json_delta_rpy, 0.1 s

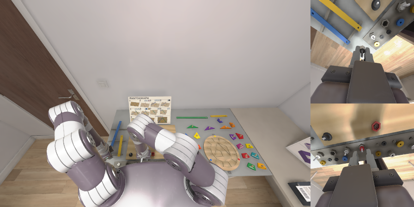R 241 75 95, 0 0 -100, 0 -100 0, 27. L 254 327 130, 1 0 -100, -87 -50 -1, 17. Base. Camera 21 1 953, 67 -1 -74, -2 -100 0

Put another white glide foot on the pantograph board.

{"right": {"position": {"x": -5.0, "y": 19.4, "z": -7.2}}, "left": {"grip": 0.00}}
